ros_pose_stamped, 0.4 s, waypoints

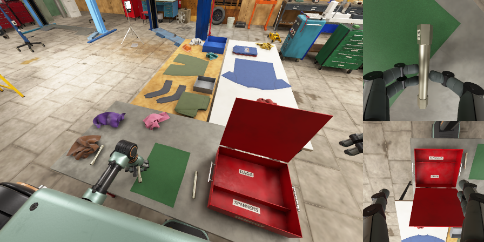R 372 -383 1393, 0 0 -100, 0 100 0, 126, tips 0 -75 146, 12 74 147, -12 74 147. L 353 324 899, 0 0 -100, -50 87 0, 15, tips 0 18 129, 12 -15 131, -12 -13 130. Base. Head 14 49. Camera 128 19 1655, 64 16 -75, 25 -97 0
right_pose: {position: {x: 0.3716, y: -0.3833, z: 1.3927}, orientation: {x: 0.000, y: -1.000, z: 0.000, w: 0.001}}
right_gripper: {position: 0.1261}
right_thumb: {thumb_x: 0.0000, thumb_y: -0.0749, thumb_z: 0.1456}
right_index: {index_x: 0.0115, index_y: 0.0736, index_z: 0.1467}
right_middle: {middle_x: -0.0115, middle_y: 0.0736, middle_z: 0.1467}
left_pose: {position: {x: 0.3527, y: 0.3241, z: 0.8988}, orientation: {x: 0.258, y: -0.966, z: 0.000, w: 0.000}}
left_gripper: {position: 0.0146}
left_thumb: {thumb_x: 0.0000, thumb_y: 0.0176, thumb_z: 0.1295}
left_index: {index_x: 0.0115, index_y: -0.0147, index_z: 0.1305}
left_middle: {middle_x: -0.0115, middle_y: -0.0134, middle_z: 0.1302}
base: {forward: 0.0000, left: 0.0000, turn_left: 0.000}
head: {pan: 0.250, tilt: 0.851}

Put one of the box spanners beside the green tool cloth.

right_pose: {position: {x: 0.3715, y: -0.3837, z: 1.3926}, orientation: {x: 0.000, y: -1.000, z: -0.001, w: 0.001}}
left_pose: {position: {x: 0.3590, y: 0.2699, z: 0.8984}, orientation: {x: 0.474, y: -0.880, z: -0.002, w: 0.001}}
left_gripper: {position: 0.0000}
left_thumb: {thumb_x: 0.0000, thumb_y: 0.0152, thumb_z: 0.1283}
left_index: {index_x: 0.0115, index_y: -0.0124, index_z: 0.1294}
left_middle: {middle_x: -0.0115, middle_y: -0.0112, middle_z: 0.1292}
base: {forward: 0.0000, left: -0.0002, turn_left: 0.000}
